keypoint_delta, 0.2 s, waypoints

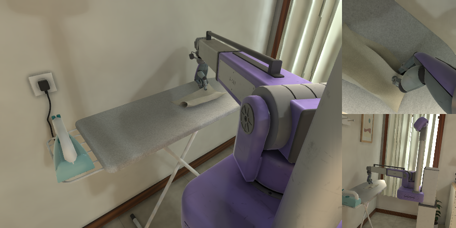R 175 475 1038, 37 65 -66, -38 75 54, 2, tips 21 43 120, 21 57 122, 4 62 123, -13 64 119, -28 66 108. Camera 1386, -1 52 85, 100 2 0

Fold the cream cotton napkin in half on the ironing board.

R501499500497504502501497497t501503499i500497499
